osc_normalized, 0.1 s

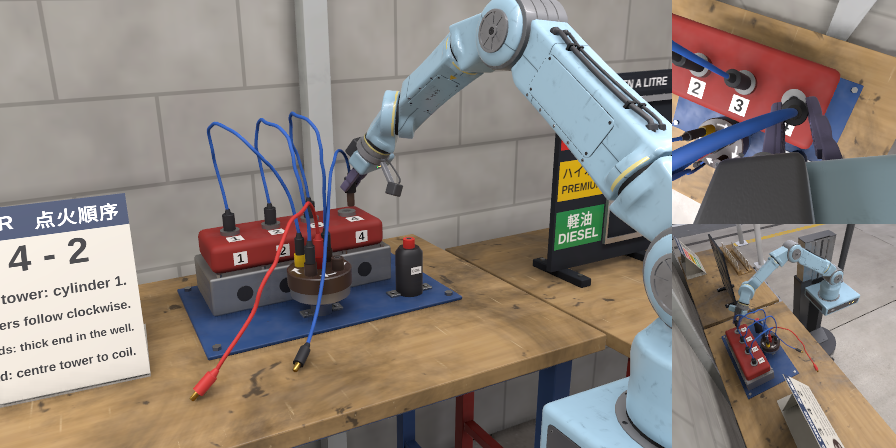R 149 -732 210, 34 -55 -76, -85 -53 0, 22. Base. Camera 615 354 489, -36 -89 -29, -92 38 -4

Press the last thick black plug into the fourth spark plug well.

[0.000, -0.005, 0.000, 0.000, 0.000, 0.000, 1.00, 0.000, 0.000, 0.000]
